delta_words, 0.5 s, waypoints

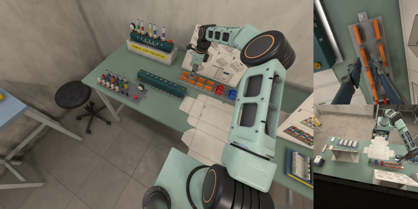R 247 614 604, 0 100 -1, 49 1 87, 24. Base. Camera 701, 0 86 51, 100 0 0

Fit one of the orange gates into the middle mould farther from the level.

R right 0 tipaway 0 B499547500
